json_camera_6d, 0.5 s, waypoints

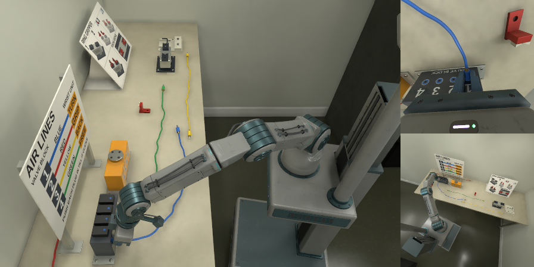R -248 323 958, -35 68 65, 4 70 -71, 14. Base. Camera 976, 4 -70 -71
{"arm": {"position": [-0.248, 0.323, 0.958], "rotation": [0.936, 0.222, 0.273, 0.042, 0.700, -0.713], "gripper": 0.014}, "base": [0.000, 0.000, 0.000]}

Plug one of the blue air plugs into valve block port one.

{"arm": {"position": [-0.249, 0.322, 0.958], "rotation": [0.934, 0.222, 0.281, 0.046, 0.705, -0.708], "gripper": 0.028}, "base": [0.000, 0.000, -0.001]}
